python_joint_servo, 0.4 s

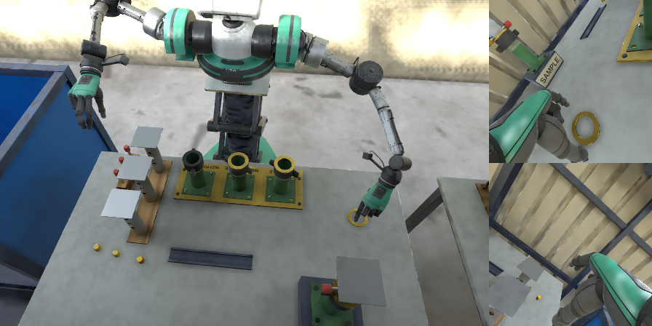R joints 58 115 -40 128 79 -27 33, 492 -371 392, 47 5 -88, 87 10 48, 94, tips 15 -8 124, 24 101 125, 6 102 125, -10 40 66, -21 39 60. L joints 58 75 -65 60 126 -51 -69, 513 546 64, 1 0 -100, -84 54 -1, 60, tips 15 4 124, 15 -98 125, 6 -44 74, -9 -40 66, -21 -39 60. Torso joints 210. Base. Camera 1081 197 1074, -58 -9 -81, -14 99 -1
right.servo_j([1.005, 2.008, -0.690, 2.240, 1.387, -0.470, 0.583])
right.gripper.move(0.094)
right.move_thumb(0.015, -0.008, 0.124)
right.move_index(0.024, 0.101, 0.125)
right.move_middle(0.006, 0.102, 0.125)
right.move_ring(-0.010, 0.040, 0.066)
right.move_little(-0.021, 0.039, 0.060)
left.servo_j([1.004, 1.301, -1.139, 1.039, 2.202, -0.883, -1.201])
left.gripper.move(0.060)
left.move_thumb(0.015, 0.004, 0.124)
left.move_index(0.015, -0.098, 0.125)
left.move_middle(0.006, -0.044, 0.074)
left.move_ring(-0.009, -0.040, 0.066)
left.move_little(-0.021, -0.039, 0.060)
torso.move(0.210)
base.move(0.000, 0.000, 0.000)

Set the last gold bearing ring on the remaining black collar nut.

right.servo_j([1.005, 2.008, -0.689, 2.241, 1.386, -0.471, 0.583])
right.gripper.move(0.095)
right.move_middle(0.007, 0.102, 0.125)
right.move_ring(-0.010, 0.040, 0.065)
left.servo_j([0.987, 1.298, -1.132, 1.016, 2.225, -0.893, -1.241])
left.move_thumb(0.016, 0.004, 0.124)
left.move_ring(-0.010, -0.040, 0.066)
